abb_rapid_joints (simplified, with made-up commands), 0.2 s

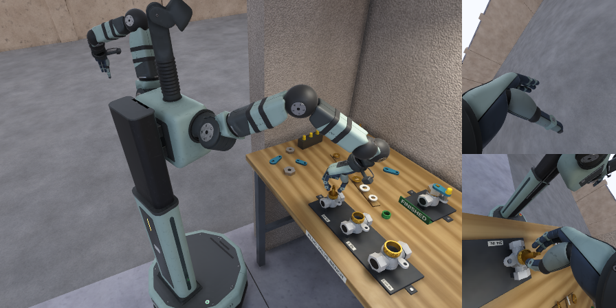R joints -34 133 134 77 -40 -83 -131, 302 -528 98, 0 0 -100, -32 95 0, 22, tips 12 22 105, 20 57 105, 5 56 106, -8 34 55. L joints 167 10 -115 111 -43 -23 -7, 75 628 304, 0 3 -100, -31 -95 -3, 81, tips 13 10 103, 18 -89 104, 3 -89 105, -11 -90 102. Torso joints 701. Base. Camera -441 -881 810, 52 62 -58, 73 -68 -7
T_ROB_R: MoveAbsJ [-33.6,133.1,134.4,76.7,-40.4,-82.7,-130.9], v10, fine, tool0;
T_ROB_R: g_MoveTo 22.2;
T_ROB_R: Set_thumb [12.4,21.7,104.7];
T_ROB_R: Set_index [19.9,56.5,105.4];
T_ROB_R: Set_middle [4.8,56.4,105.8];
T_ROB_R: Set_ring [-8.4,33.8,55.3];
T_ROB_L: MoveAbsJ [167.1,9.9,-114.8,110.9,-42.7,-23.1,-6.8], v10, fine, tool0;
T_ROB_L: g_MoveTo 80.6;
T_ROB_L: Set_thumb [12.6,10.3,103.3];
T_ROB_L: Set_index [17.7,-89.0,104.3];
T_ROB_L: Set_middle [3.4,-89.5,105.3];
T_ROB_L: Set_ring [-10.6,-90.1,102.1];
Set_torso [700.9];
Set_base [0.0,0.0,0.0];

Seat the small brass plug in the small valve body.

T_ROB_R: MoveAbsJ [-31.0,133.5,134.0,76.5,-40.2,-84.8,-129.9], v80, fine, tool0;
T_ROB_R: g_MoveTo 22.4;
T_ROB_R: Set_thumb [12.6,21.2,104.7];
T_ROB_R: Set_index [19.8,57.2,105.5];
T_ROB_R: Set_middle [4.8,56.3,105.8];
T_ROB_R: Set_ring [-8.4,33.8,55.4];
